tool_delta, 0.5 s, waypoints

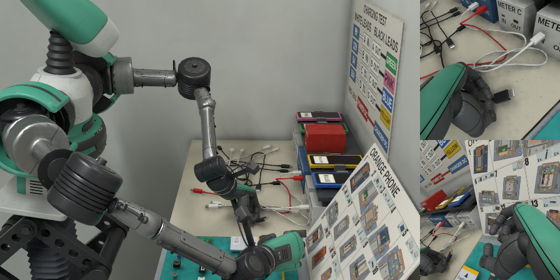R 141 622 1002, -4 36 93, 99 -11 9, 6, tips 17 31 106, 18 62 108, 6 43 74, -10 40 66, -21 39 60. L 107 714 1214, 32 92 -22, -39 -8 -92, 0, tips 15 -40 107, 19 -53 108, 6 -45 63, -10 -43 56, -22 -42 51. Base. Camera 714, -1 36 93, 100 2 0

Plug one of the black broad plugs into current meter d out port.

R500500500500500500501i500500500m500500500r500500500l500500500 L499500504500500500501t505483489i504515489m500500500r500500500l500500501 B500500500
